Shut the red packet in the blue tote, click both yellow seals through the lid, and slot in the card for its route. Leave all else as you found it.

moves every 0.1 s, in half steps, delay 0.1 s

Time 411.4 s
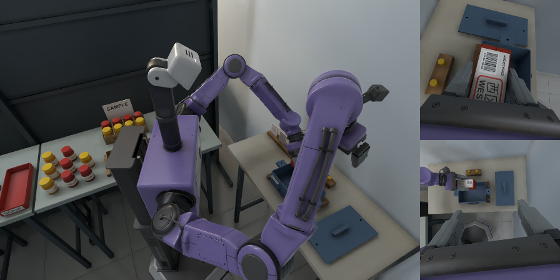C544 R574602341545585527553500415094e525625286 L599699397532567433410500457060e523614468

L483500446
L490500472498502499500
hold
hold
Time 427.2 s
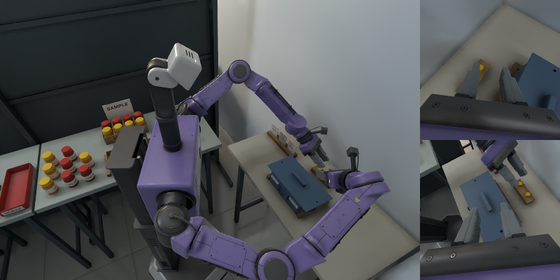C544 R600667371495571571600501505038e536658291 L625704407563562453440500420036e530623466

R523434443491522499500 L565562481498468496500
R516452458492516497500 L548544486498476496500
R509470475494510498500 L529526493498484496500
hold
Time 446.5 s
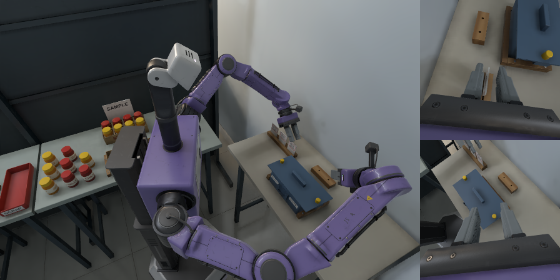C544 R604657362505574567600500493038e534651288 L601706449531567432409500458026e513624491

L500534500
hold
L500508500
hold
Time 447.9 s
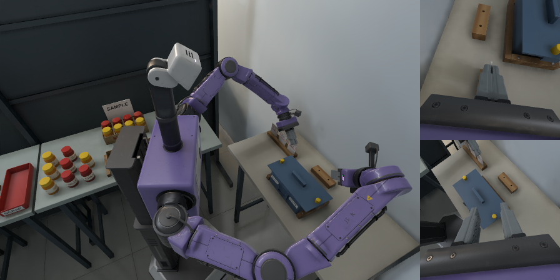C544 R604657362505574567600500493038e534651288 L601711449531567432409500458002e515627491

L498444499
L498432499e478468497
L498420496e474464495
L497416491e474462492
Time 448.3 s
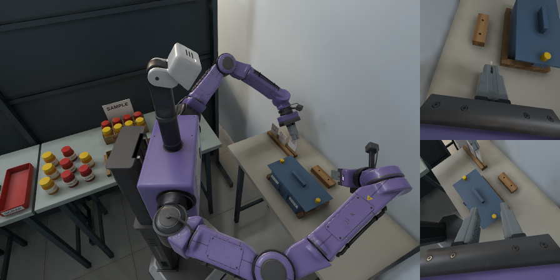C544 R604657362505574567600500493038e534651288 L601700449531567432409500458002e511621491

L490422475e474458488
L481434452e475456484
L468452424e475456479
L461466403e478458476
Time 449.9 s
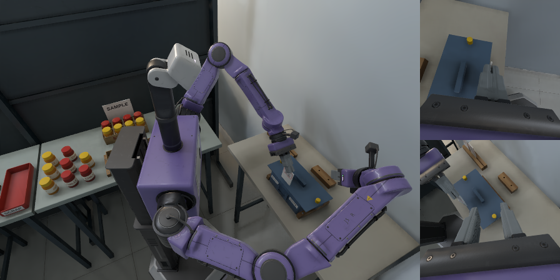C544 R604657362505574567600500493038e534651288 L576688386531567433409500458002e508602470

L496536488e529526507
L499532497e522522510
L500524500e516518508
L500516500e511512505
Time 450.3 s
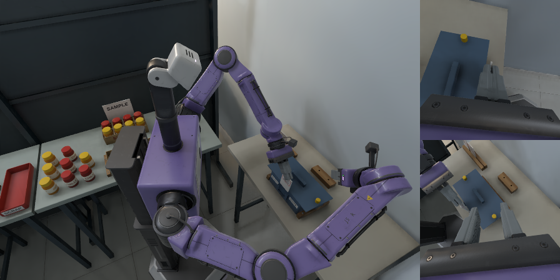C544 R604657362505574567600500493038e534651288 L575695384531567432409500458002e514606471

L500508500e505506503
Le502502501
hold
hold
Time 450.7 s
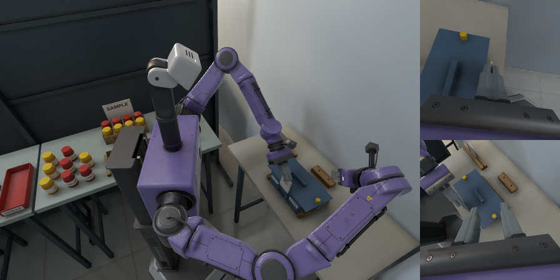C544 R604657362505574567600500493038e534651288 L575696384531567432409500458002e515608471

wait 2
L499500502
L499502502
L499506502
L500508500
L500512500
L500512500
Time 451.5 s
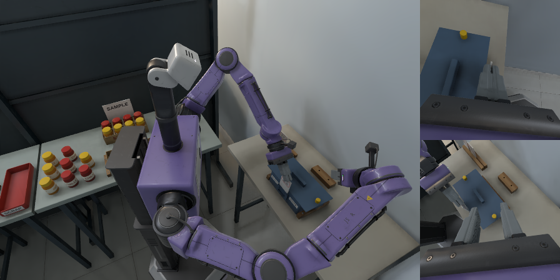C544 R604657362505574567600500493038e534651288 L575697384531567432409500458002e516609472

L499514502
L499514502
L500514500502498501500
L500514500
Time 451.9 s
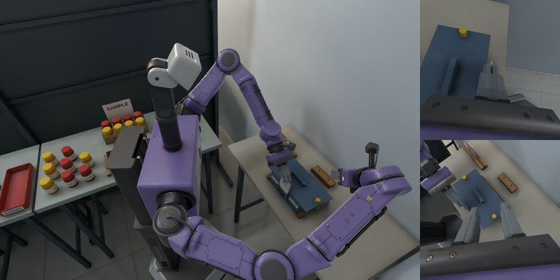C544 R604657362505574567600500493038e534651288 L575699384531567432409500458002e517610472

L500514500
L500514500
L500514500
L500514500
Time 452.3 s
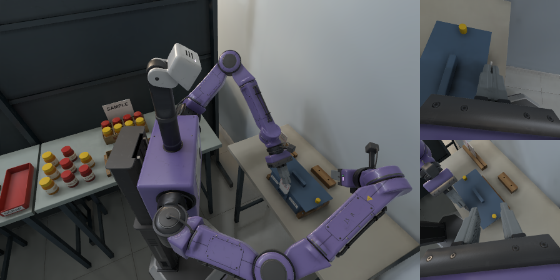C544 R604657362505574567600500493038e534651288 L575702384531567433409500458002e518611472

L500514500
L500514500
L500514500
L500514500
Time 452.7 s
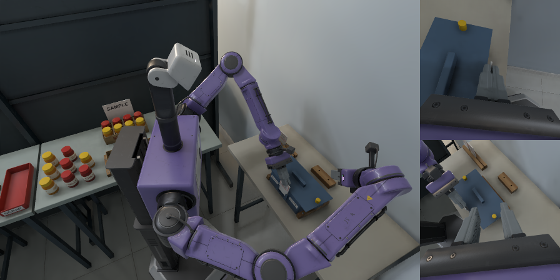C544 R604657362505574567600500493038e534651288 L575705384531567433409500458002e520614473

L500510500
hold
L500500500
hold
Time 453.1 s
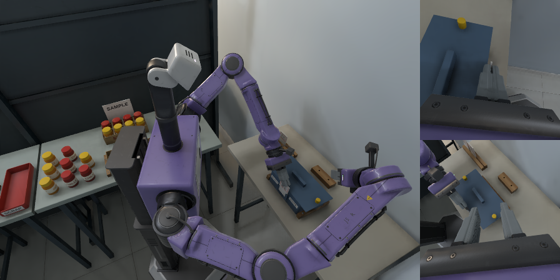C544 R604657362505574567600500493038e534651288 L575706384532567433409500458002e521615474

hold
hold
hold
hold
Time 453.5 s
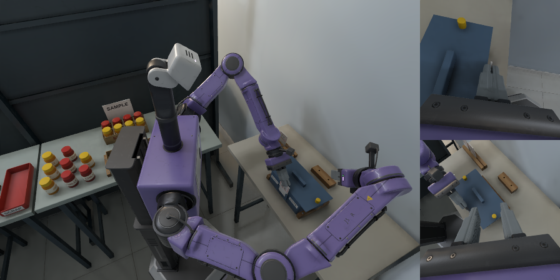C544 R604657362505574567600500493038e534651288 L575706384531567433409500458002e521615473

L499500502500500500524
hold
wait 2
L498498499
L498492499
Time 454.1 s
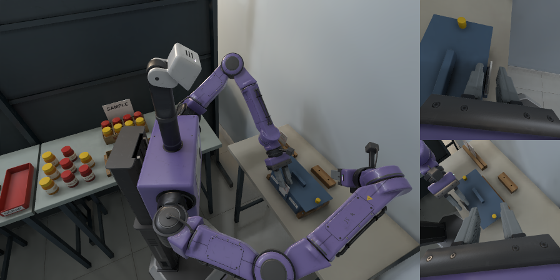C544 R604657362505574567600500493038e534651288 L575706384531567433409500458026e521615474

L500482500
L498466506
L493452514
L484440532
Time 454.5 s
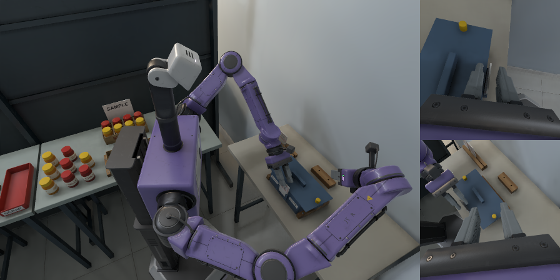C544 R604657362505574567600500493038e534651288 L575702385531567433409500458026e519613473

L473434552
L467436569
L462442576
L468456567
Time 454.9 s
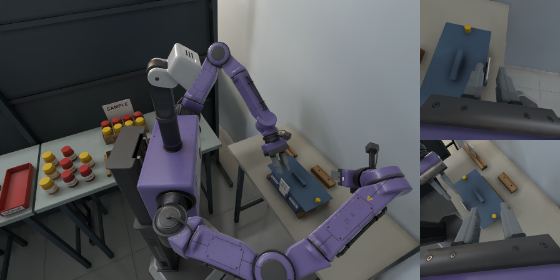C544 R604657362505574567600500493038e534651288 L570691394532567433409500457026e507604476

L477468550
L487484527
hold
hold
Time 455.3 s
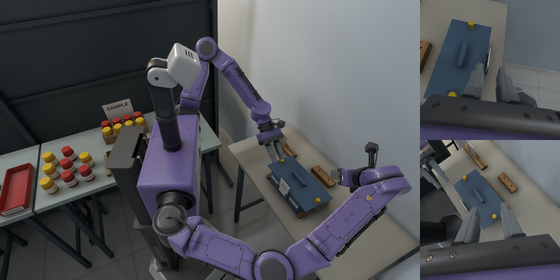C544 R604657362505574567600500493038e534651288 L566686402532567433409500458026e495600480

hold
hold
hold
hold
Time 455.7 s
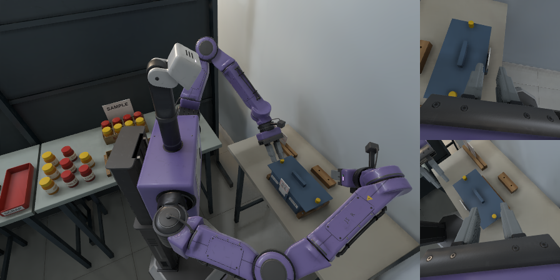C544 R604657362505574567600500493038e534651288 L566686402531567433409500458026e495599479

hold
hold
hold
hold
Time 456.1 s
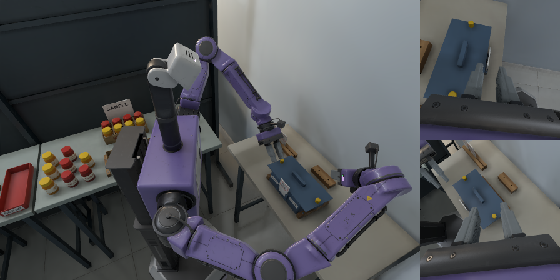C544 R604657362505574567600500493038e534651288 L566686402531567433409500458026e495599479

done
